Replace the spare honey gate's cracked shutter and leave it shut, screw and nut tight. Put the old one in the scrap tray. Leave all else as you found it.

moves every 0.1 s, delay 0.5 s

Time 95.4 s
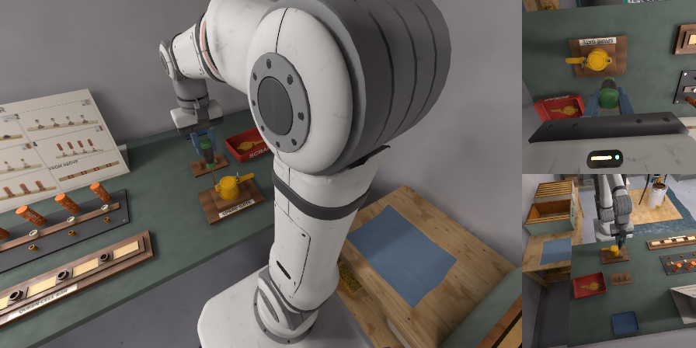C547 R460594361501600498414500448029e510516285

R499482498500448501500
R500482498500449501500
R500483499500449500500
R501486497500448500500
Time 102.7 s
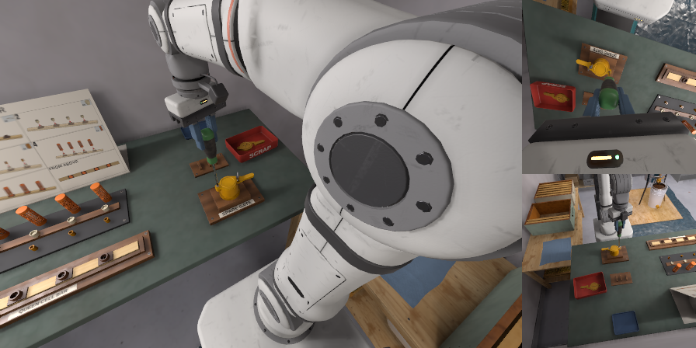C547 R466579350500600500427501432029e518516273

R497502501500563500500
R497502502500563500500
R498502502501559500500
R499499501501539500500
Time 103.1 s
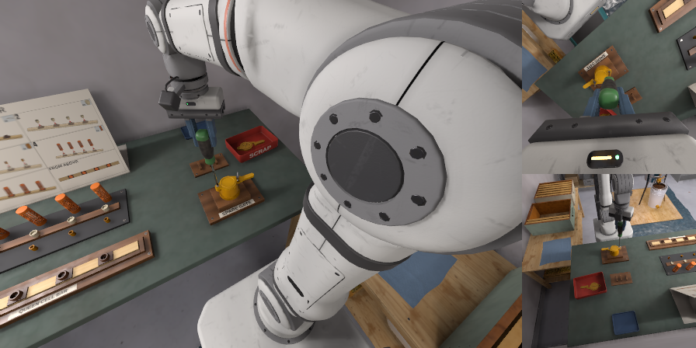C547 R465579349501600500403501525029e518516273

R499496500501512501500
R499495499501479501500
R499497498501453500500
R499500498500440500500
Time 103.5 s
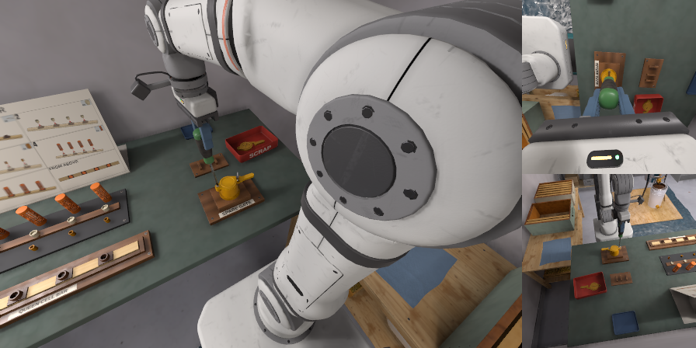C547 R464579350501600500449501586029e518516274

R500501498499438500500
R501500498499438500500
R501500498500438500500
R501500499500438500500
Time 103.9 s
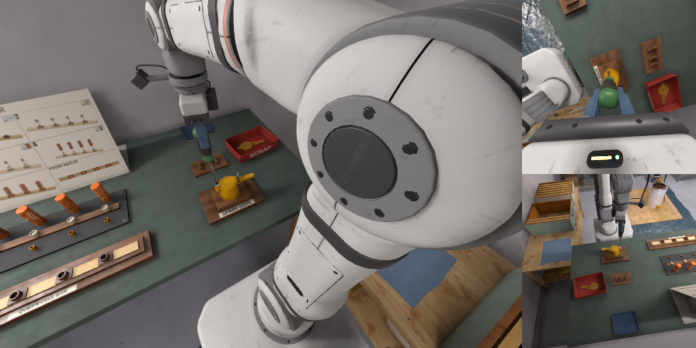C547 R464578350500600500468499595029e518516273

R501500499500437500500
R501500499500437500500
R501500500500437500500
R501500500500438500500
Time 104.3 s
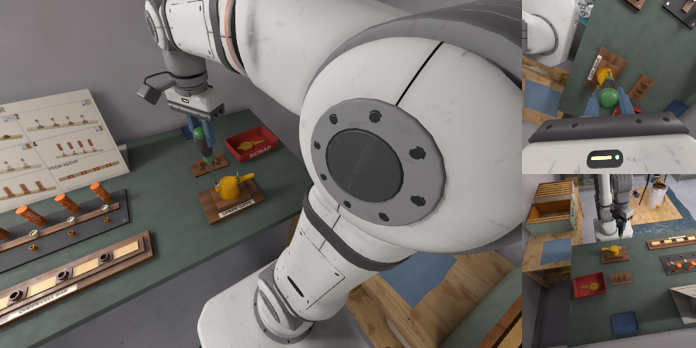C547 R465578350500600500404500526029e518516273

R500500501500438500500
R500501501500438500500
R500501502500437500500
R499500502500437500500
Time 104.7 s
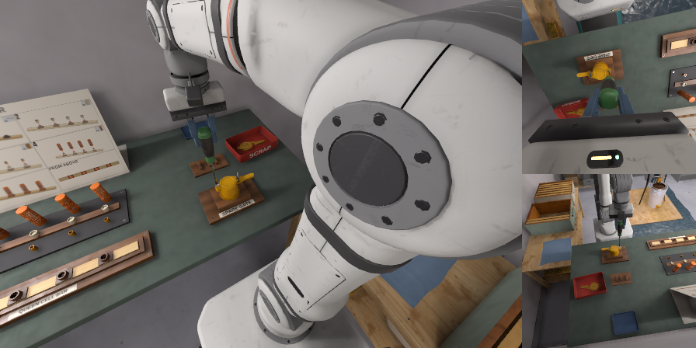C547 R465578349500600500413500451029e518516273

R498500501500437501500
R498500501500438501500
R498500501500438500500
R498500501500437500500
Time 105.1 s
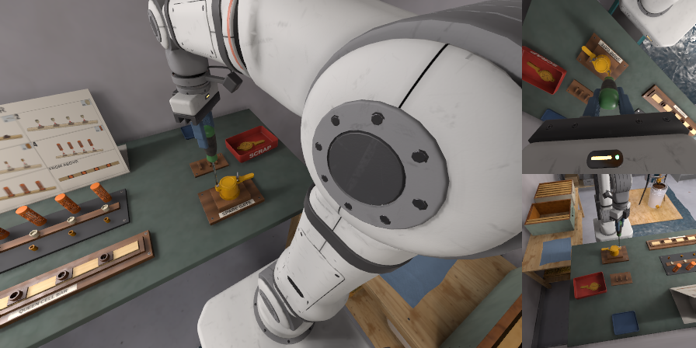C547 R466578350500600500495500400029e518516273

R497500500500437500500
R497501500500438501500
R497502500500442501500
R498504500500462500500
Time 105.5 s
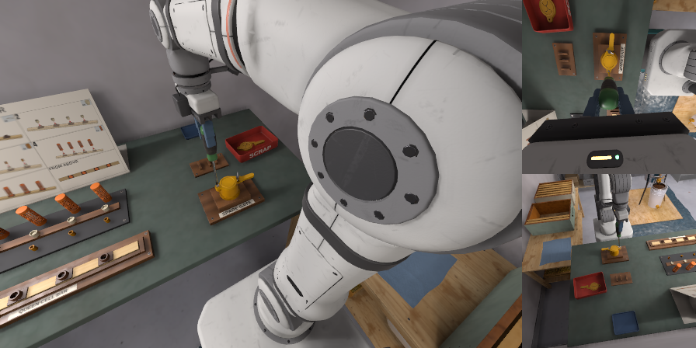C547 R466578351500600500567500426029e518516273

R499505499500485500500
R499504499
hold
hold
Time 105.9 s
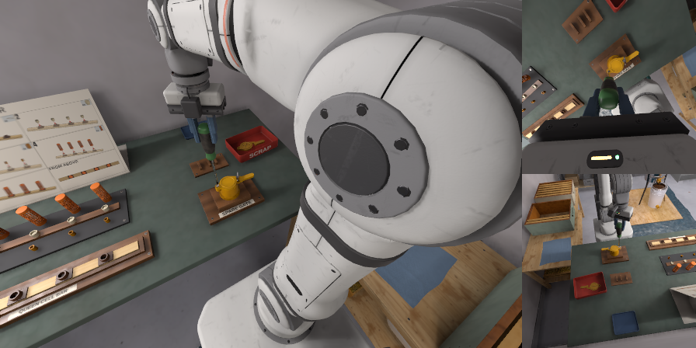C547 R465578351500600500600500506029e517516274

R500502499500525500500
R501502499500550500500
R501502499500562499500
R500502498500563499500
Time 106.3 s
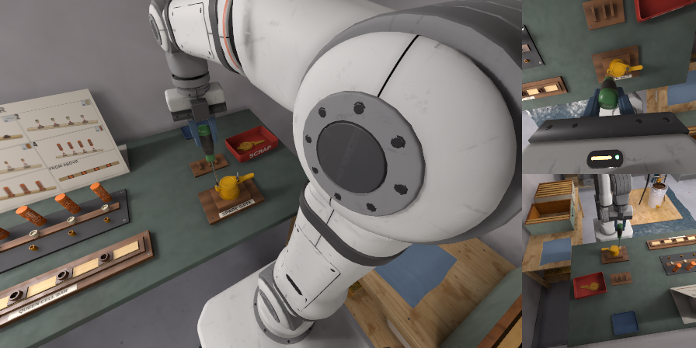C547 R465579351500600500592500538029e517516274

R500502498500563499500
R500502498500563500500
R500502498500564500500
R499502497500564500500
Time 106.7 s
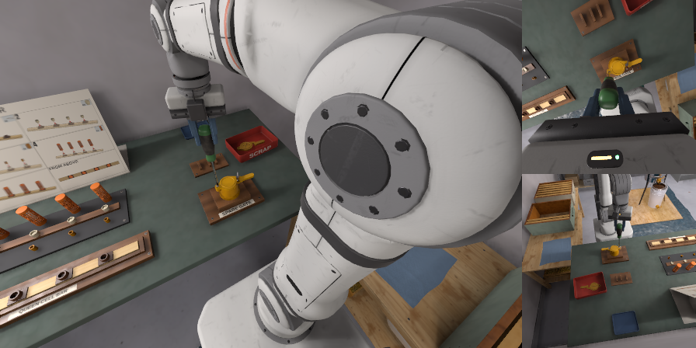C547 R465579351500600500600500506029e517516274

R499502497500564500500
R498502497499564500500
R498502498499564500500
R497502498499563500500
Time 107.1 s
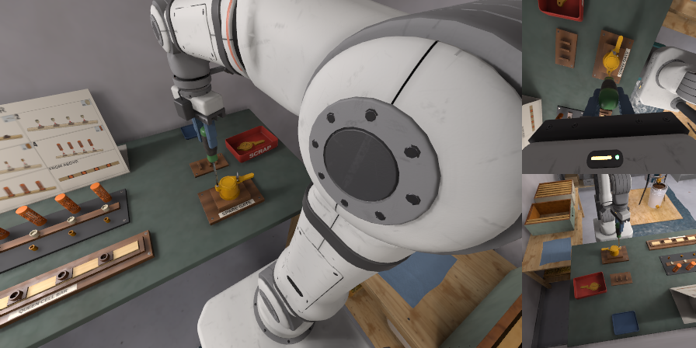C547 R466579351500600501568500427029e518516273

R497502498500563500500
R496502498500564500500
R496502499500564500500
R497502499500564501500
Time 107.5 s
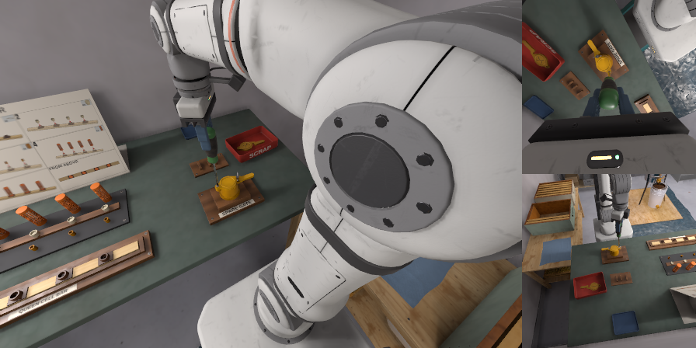C547 R466579350500600501485501401029e518516273

R497502500500564501500
R497502500500564501500
R496502501500563500500
R497502501500563500500
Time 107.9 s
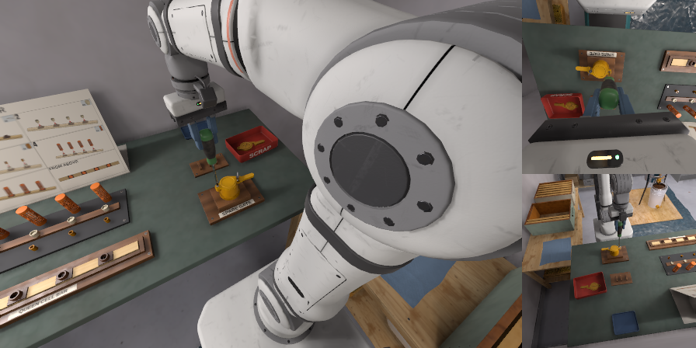C547 R466579349501600500414501449029e518516273

R498502502500564500500
R498502502500560500500
R498499501500539500500
R499496500501512500500
